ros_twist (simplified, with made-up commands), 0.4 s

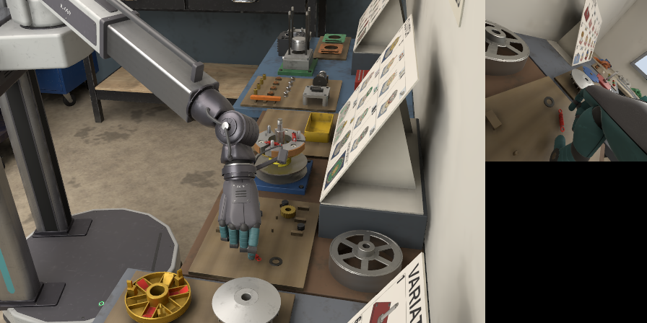R 566 -624 20, 1 -5 -100, 1 -100 5, 29, tips 16 14 107, 16 80 107, 6 37 87, -9 32 78, -18 32 70. Base. Camera 573 -1400 660, -2 87 -50, 100 0 -4

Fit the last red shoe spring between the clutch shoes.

twist: {linear: {x: 0.009, y: -0.017, z: -0.001}, angular: {x: -0.01, y: 0.02, z: 1.11}}
gripper: {position: 0.029}
thumb: {thumb_x: 0.000, thumb_y: 0.000, thumb_z: 0.000}
index: {index_x: 0.000, index_y: 0.000, index_z: 0.000}
middle: {middle_x: 0.000, middle_y: 0.000, middle_z: 0.000}
ring: {ring_x: 0.000, ring_y: 0.000, ring_z: 0.000}
little: {little_x: 0.000, little_y: 0.000, little_z: 0.000}
cmd_vel: {linear: {x: 0.000, y: 0.000}, angular: {z: 0.000}}
